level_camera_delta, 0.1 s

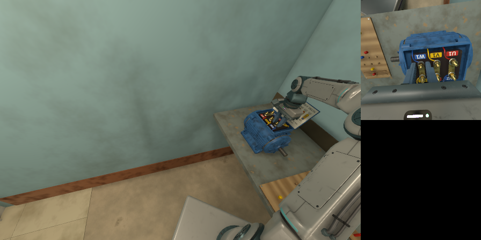R 507 541 494, 1 100 0, -22 1 97, 22. Base. Camera 750, 0 73 69, 100 0 0

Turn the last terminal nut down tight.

R500500500500437501500 B500500500
